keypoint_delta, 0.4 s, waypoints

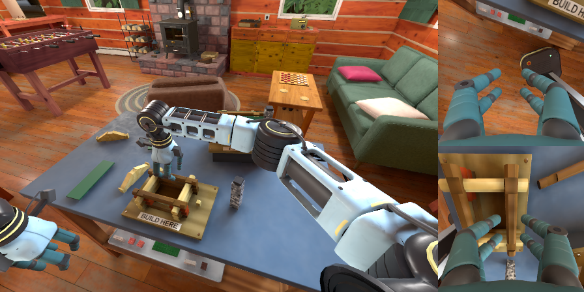R -164 467 389, 0 100 2, 27 -2 96, 31, tips 19 -23 131, 19 24 131, -19 24 131, -19 -24 131. L -351 433 122, 0 100 0, 100 0 2, 31, tips 18 24 131, 19 -23 131, -19 -24 131, -19 24 131. Base. Head -23 42. Camera 573, 0 67 74, 100 0 0

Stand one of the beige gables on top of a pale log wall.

R622418423501499501499501492t500500500i500500500m500500500r500500500 L501500500504500500495499500t500500500i500500500m500500500r500501500 B500500500
